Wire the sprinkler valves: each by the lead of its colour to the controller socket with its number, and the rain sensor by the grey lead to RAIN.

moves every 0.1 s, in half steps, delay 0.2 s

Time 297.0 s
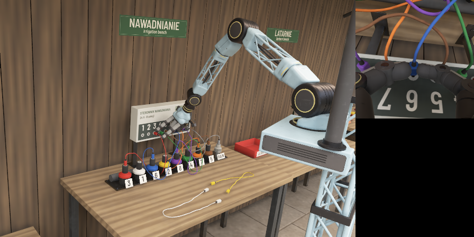C515 R505659736466587535430501429006t500483658i530626656m500513660r470626655e578504665

hold
hold
hold
hold
hold
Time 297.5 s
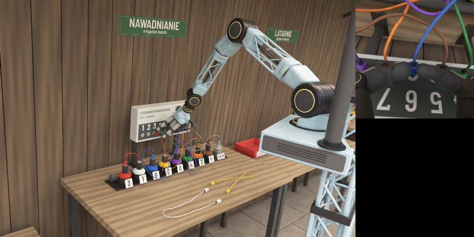C515 R506659736466587535430501429006t500483658i530626656m500513660r470626655e578504665

hold
R497500501
R495498504
R494498508
R493500510
R493500510
R491500509
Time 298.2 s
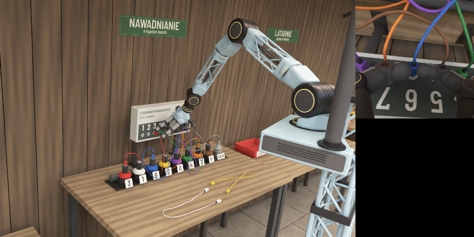C515 R505659737466587535430501429006t500483658i530626655m500513660r470626655e579505667

R490500510502502501500
R489500512
R486500513
R487500516
R487500516
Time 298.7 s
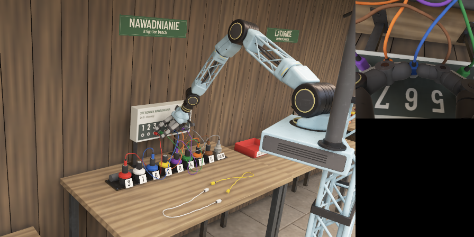C515 R504659738467587536430502429006t500483658i530627655m500513660r470626655e579506667

hold
Ri500499501
hold
hold
R494500508500502500500t500499500i500497503m500495497r500498501
R496500503t500496500i500496503m500507500
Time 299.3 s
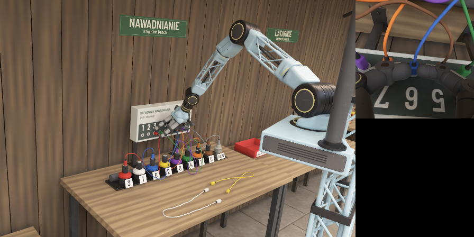C515 R503659738466587535430502428006t500483658i530627654m500513660r470626655e580507668

R498500504t500491500i500496503m500512500r500499501
R499500502500502500500t500490500i500497503m500514500
R501500503t500491501m500512500
Rt500493501m500506500
R502498501i500497503
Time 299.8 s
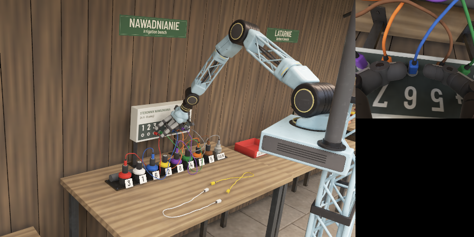C515 R503659738466587535431502428028t500474657i530626656m500525659r470625657e580507668

R504494497i500497502m500501501
R511476492i500497502m500499501
R517456482t500501501m500496501
R527450471496508503500t500503500i500500499
R535462460492516507500t500504500i500502498m500497500
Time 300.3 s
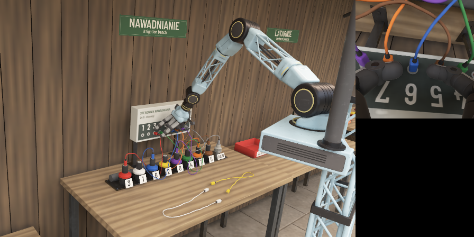C515 R505654737466587535430502428033t500470658i530622659m500526660r470625657e581502665

R536482462485526510500
R534494466480534512500i500501500
R535502469475542514500i500501500
R537504465473548517500i500501500
R540508463469554520500
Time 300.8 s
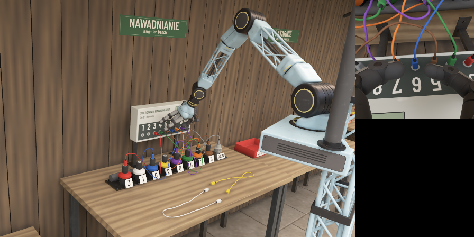C515 R513649728466589532416487448026t500474658i530625657m500524660r470625657e585492662

R540512458465560520500
R544514460461566518500
R544516460460570520500
R541516461459570517500
R540516463459570517500
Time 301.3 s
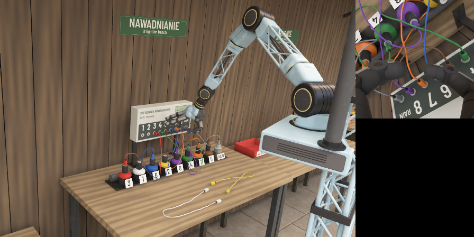C515 R524652718466591523407464506026t500474658i530624658m500524660r470625657e596490666

R539518464458570514500
R539520464459572512500
R536522462460572511500
R537522465461572509500
R538524468460572508500
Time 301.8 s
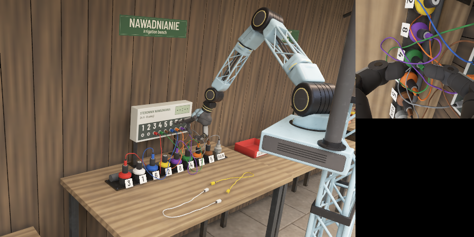C515 R534657709466593512437468570026t500474658i530624658m500524660r470625657e608492671

R536524471459572505500
R533526472460572503500
R532528470461572502500
R532530470460572499500e527524521
R533530472460572499500e525524520
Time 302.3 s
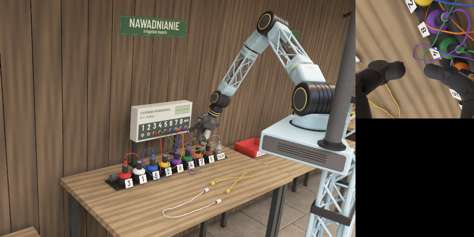C515 R543664701466594501495498600026t500474658i530624658m500524660r470625657e615496676

R531532476461572497500e517524518
R529536475460572494500
R528536477461572493500
R528538477460572490500
R530540478461572488500
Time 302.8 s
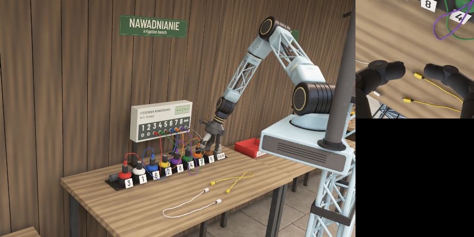C515 R550672694466593489556529577026t500474658i530624658m500524660r470625657e619502681

R526542477461570488500
R527544478460570486500
R528546481461570484500
R526548482462570482500
R525550479461570479500
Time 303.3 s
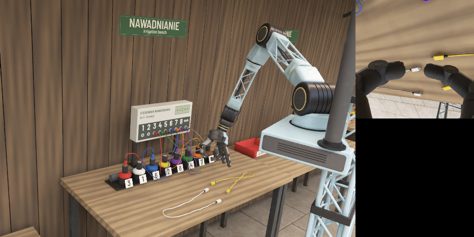C515 R558683689466591478591538516026t500474658i530624658m500524660r470625657e615510684

R526552480461568479500e468544510
R523552483464564478500e469548511
R522550484467558480500
R518546487470552480500
R515546490474544481500
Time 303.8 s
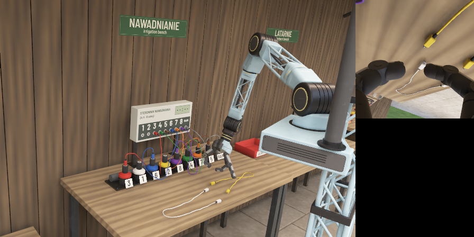C515 R564696684466589468586516452026t500474658i530624658m500524660r470625657e608522687

R508546493477538483500
R504544497482530486500
R503542499488522489500
R501526498494512494500
R500510500
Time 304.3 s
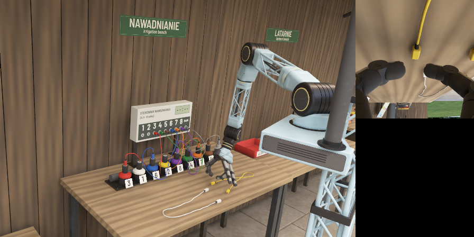C515 R566706682467587462569495428026t500474658i530624658m500524660r470625657e601531687

R500500500
R500500500500500500500
hold
hold
R504512497500502500500
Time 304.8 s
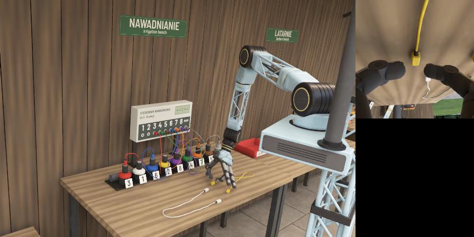C515 R566709682467586462566492425026t500474658i530624658m500524660r470625657e600535688

R507526495
R508528498500502500500
R504516502
R500506500
hold
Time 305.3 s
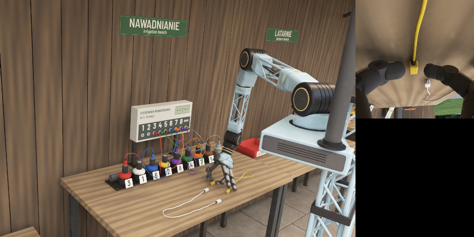C515 R567713682466586462565492424026t500474658i530624658m500524660r470625657e601539689

R500500500
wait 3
Rt500502500m500498500
Rt500505500m500495500
Rm500495500
Rt500504500m500495500
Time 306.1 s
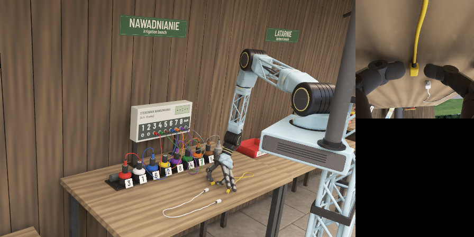C515 R567713682466586462565492424024t500475658i530624658m500523660r470625657e601539689

Rt500503500m500495500
Rt500503500m500495500
Rt500504500m500495500
Rt500504500m500499500
Rt500505496i500499501m500490494r500497503
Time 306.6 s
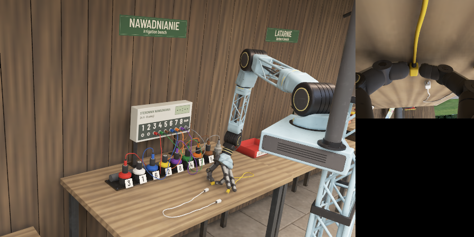C515 R567713682466586462565492424011t500481659i530624658m500515661r470625657e601539689

Rt500511492i500496504m500479487r500493506
Rt500516488i500492507m500472480r500493506
R500490500i500491507m500474482r500492506
R500480500t500517490m500473482r500492506
R500466500i500492506r500492506
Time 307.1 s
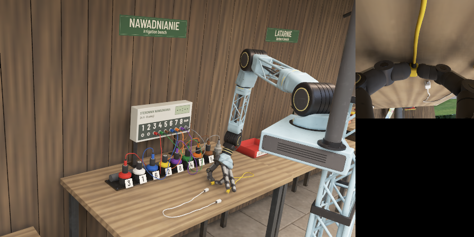C515 R567713682467586462565492424007t500482657i530619662m500513659r470617663e601539689

R501460498i500492505r500492505
R500468500i500492505r500492505
Ri500492505r500492505
Ri500492505r500492504
hold
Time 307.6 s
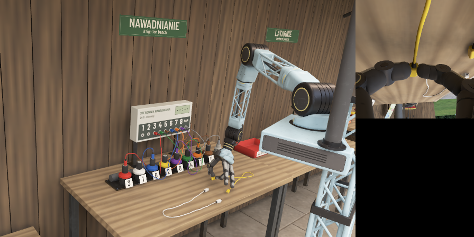C515 R567706682466586463565492424007t500482657i530606671m500513659r470605672e601532687

hold
Ri500513491r500516490
Ri500517489
Ri500516489r500516489
Ri500514489r500514489
